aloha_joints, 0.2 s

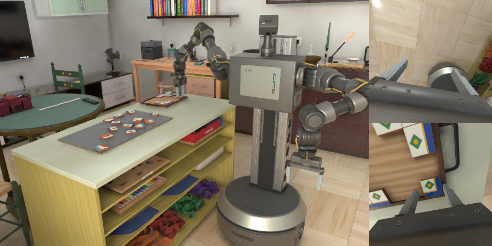R joints 48 144 -114 100 -34 25 -42, -141 -700 782, 0 0 -100, -100 -4 0, 61. L joints 94 48 -111 108 -72 -3 149, 480 344 686, 0 0 -100, 0 -100 0, 110. Torso joints 551. Base. Camera 1676 592 1375, -77 -54 -34, -56 83 -3
[1.643, 0.833, -1.939, 1.879, -1.256, -0.047, 2.600, 1.00, 0.832, 2.513, -1.994, 1.740, -0.600, 0.435, -0.725, 0.55, 0.551, 0.000, 0.000, 0.000]

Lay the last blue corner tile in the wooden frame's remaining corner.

[1.643, 0.832, -1.939, 1.878, -1.256, -0.046, 2.600, 1.00, 0.780, 2.520, -1.903, 1.824, -0.616, 0.413, -0.655, 0.55, 0.551, 0.000, 0.000, 0.000]
